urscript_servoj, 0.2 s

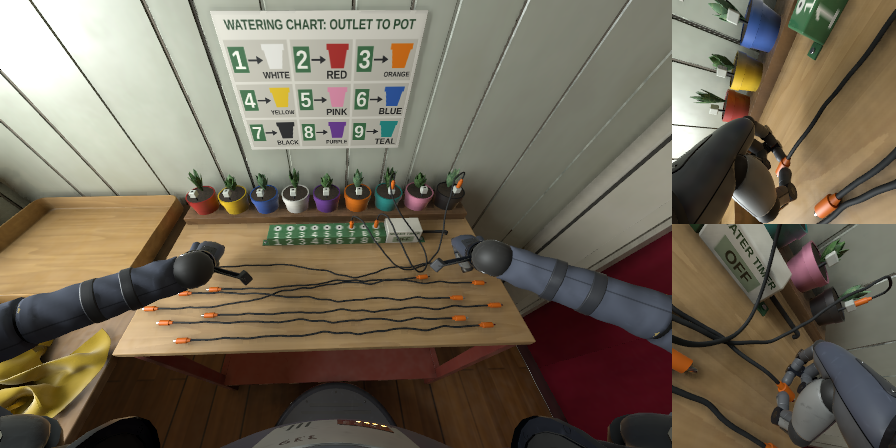R joints 44 70 -70 117 22 -68 56, 488 -370 23, 2 -34 -94, 100 0 2, 2, tips 18 34 106, 19 58 108, 6 45 62, -10 42 56, -22 42 51. L joints 44 67 -74 122 14 -79 57, 467 361 24, 2 47 -88, -100 0 -2, 2, tips 18 -34 106, 18 -58 108, 7 -45 63, -10 -42 56, -22 -42 51. Torso joints 682. Base. Head 0 48. Camera 129 0 592, 67 0 -74, 0 -100 0
servoj([0.7687, 1.2142, -1.2245, 2.0501, 0.3758, -1.1849, 0.9717]) # right
rq_move(250) # right
set_thumb([0.018, 0.034, 0.106]) # right
set_index([0.019, 0.058, 0.108]) # right
set_middle([0.006, 0.045, 0.062]) # right
set_ring([-0.010, 0.042, 0.056]) # right
set_little([-0.022, 0.042, 0.051]) # right
servoj([0.7717, 1.1671, -1.2901, 2.1272, 0.2434, -1.3797, 0.9915]) # left
rq_move(249) # left
set_thumb([0.018, -0.034, 0.106]) # left
set_index([0.018, -0.058, 0.108]) # left
set_middle([0.007, -0.045, 0.063]) # left
set_ring([-0.010, -0.042, 0.056]) # left
set_little([-0.022, -0.042, 0.051]) # left
set_torso([0.682])
set_base([0.000, 0.000, 0.0000])
set_head([-0.0016, 0.8374])

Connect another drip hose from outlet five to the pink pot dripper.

servoj([0.7541, 1.2758, -1.2065, 2.1086, 0.4192, -1.1413, 1.0036]) # right
rq_move(255) # right
set_thumb([0.018, 0.038, 0.104]) # right
set_index([0.019, 0.053, 0.105]) # right
set_middle([0.007, 0.045, 0.062]) # right
set_ring([-0.011, 0.043, 0.056]) # right
set_little([-0.022, 0.042, 0.050]) # right
servoj([0.7574, 1.2319, -1.2667, 2.2071, 0.2901, -1.3390, 1.0295]) # left
rq_move(255) # left
set_thumb([0.018, -0.039, 0.103]) # left
set_index([0.019, -0.054, 0.105]) # left
set_ring([-0.011, -0.042, 0.056]) # left
set_little([-0.021, -0.041, 0.051]) # left
set_base([0.000, 0.000, -0.0004])
